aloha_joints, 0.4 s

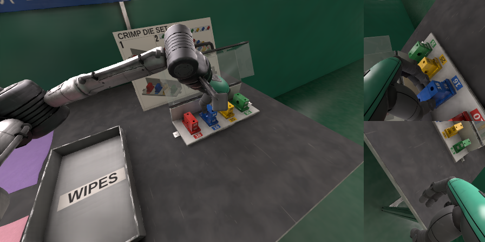R joints 84 104 -47 121 115 -83 -40, 400 -382 115, -5 -27 -96, 50 83 -25, 47, tips 15 16 124, 24 78 126, 6 78 125, -10 40 66, -22 39 59. L joints 103 37 -74 116 64 -75 22, 536 8 83, 22 16 -96, -62 79 -1, 18, tips 17 -30 124, 24 -63 125, 7 -62 125, -10 -43 55, -22 -42 51. Torso joints 111. Base. Head 12 28. Camera 226 19 339, 67 18 -72, 20 -98 -7
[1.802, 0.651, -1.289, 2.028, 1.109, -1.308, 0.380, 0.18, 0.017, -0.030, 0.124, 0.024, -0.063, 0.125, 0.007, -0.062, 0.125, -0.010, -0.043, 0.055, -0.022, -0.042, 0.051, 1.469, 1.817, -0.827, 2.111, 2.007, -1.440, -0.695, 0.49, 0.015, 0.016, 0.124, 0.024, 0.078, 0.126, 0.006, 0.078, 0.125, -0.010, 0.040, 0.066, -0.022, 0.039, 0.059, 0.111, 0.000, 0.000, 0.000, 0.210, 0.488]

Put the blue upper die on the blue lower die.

[1.790, 0.615, -1.304, 1.953, 1.078, -1.288, 0.357, 0.03, 0.021, -0.067, 0.106, 0.021, -0.042, 0.117, 0.005, -0.044, 0.116, -0.010, -0.043, 0.055, -0.021, -0.042, 0.052, 1.469, 1.819, -0.828, 2.111, 2.009, -1.439, -0.697, 0.49, 0.015, 0.016, 0.124, 0.024, 0.078, 0.126, 0.006, 0.078, 0.125, -0.010, 0.040, 0.066, -0.021, 0.039, 0.060, 0.111, 0.000, 0.000, 0.000, 0.210, 0.488]
